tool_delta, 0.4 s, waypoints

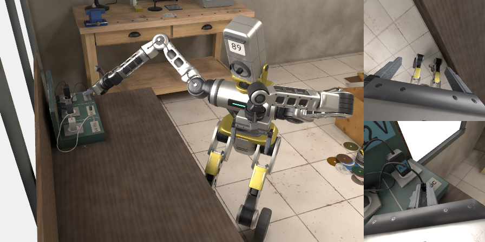R -483 905 1613, -81 55 23, 27 0 96, 12. L 255 749 975, 0 100 0, -90 0 43, 110. Base. Camera 1760, 1 56 83, 100 -2 0

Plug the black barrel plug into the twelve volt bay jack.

R486500509500499500489 L500500500 B500500500
